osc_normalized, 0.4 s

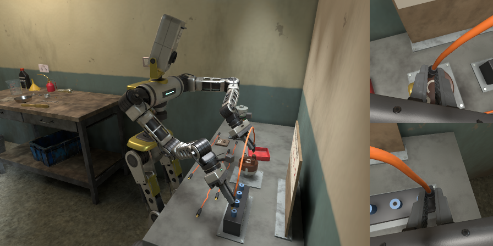R 604 -321 154, 63 -7 -77, 16 -96 21, 13. L 558 51 187, 67 -2 -74, -25 -95 -20, 13. Base. Camera 830 -971 717, -50 78 -37, 84 54 -1

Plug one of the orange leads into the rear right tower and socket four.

[0.016, 0.075, -0.027, 0.302, 0.013, -0.073, 1.00, 0.040, -0.101, -0.030, -0.276, 0.034, 0.013, 1.00, 0.000, 0.000, 0.000]
